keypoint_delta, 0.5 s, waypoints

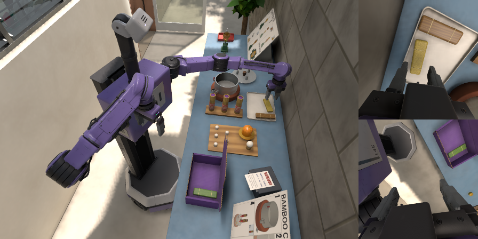R -141 668 527, 0 100 0, 84 0 -55, 94. L 528 956 956, 0 100 0, -100 0 -3, 46. Base. Camera 1042, -3 77 64, 100 4 0

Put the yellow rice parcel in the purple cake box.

R500500500 L497557502500501500500500499 B500500500
